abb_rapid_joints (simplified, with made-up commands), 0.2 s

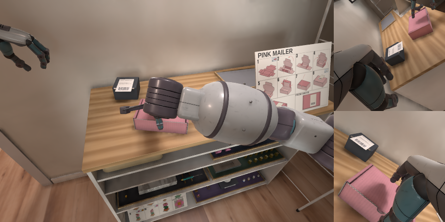R joints 98 27 -76 121 24 -94 74, 695 67 101, 25 -2 -97, 96 12 25, 72, tips 21 -3 154, 24 120 155, 7 59 118. L joints 107 65 -57 66 111 -83 -68, 793 569 228, 17 -1 -99, -41 91 -8, 35, tips 21 -30 153, 30 -86 154, 6 -86 154. Torso joints 411. Base. Head 4 41. Camera 229 6 511, 75 5 -66, 7 -100 0
T_ROB_R: MoveAbsJ [98.3,26.9,-76.4,120.6,24.0,-94.4,73.8], v10, fine, tool0;
T_ROB_R: g_MoveTo 71.6;
T_ROB_R: Set_thumb [21.4,-2.6,153.8];
T_ROB_R: Set_index [24.1,120.0,155.3];
T_ROB_R: Set_middle [7.3,58.8,118.0];
T_ROB_L: MoveAbsJ [106.6,65.2,-57.3,66.4,111.4,-82.8,-67.6], v10, fine, tool0;
T_ROB_L: g_MoveTo 35.4;
T_ROB_L: Set_thumb [21.5,-30.1,152.7];
T_ROB_L: Set_index [29.7,-86.0,154.4];
T_ROB_L: Set_middle [6.0,-85.9,154.2];
Set_torso [410.9];
Set_base [0.0,0.0,0.0];
Set_head [4.1,41.0];

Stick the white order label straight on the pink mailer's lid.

T_ROB_R: g_MoveTo 83.2;
T_ROB_R: Set_thumb [21.4,-13.6,151.8];
T_ROB_R: Set_index [21.1,129.1,152.3];
T_ROB_R: Set_middle [8.3,56.8,97.0];
T_ROB_L: g_MoveTo 35.7;
T_ROB_L: Set_thumb [21.7,-29.6,152.5];
T_ROB_L: Set_index [29.7,-85.7,154.4];
T_ROB_L: Set_middle [6.0,-86.3,154.2];
Set_base [0.1,0.1,0.0];
Set_head [4.2,41.0];
